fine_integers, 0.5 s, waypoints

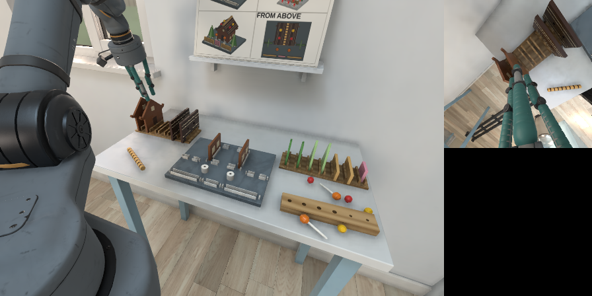R 652 334 979, 29 0 -96, 1 -100 0, 28. Base. Camera 48 -207 1248, 77 29 -56, 36 -93 1
65197,33381,97899,31051,193,4600,2763,0,0,0

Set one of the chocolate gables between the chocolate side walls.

66557,33284,92927,31103,178,4710,2767,2,26,0
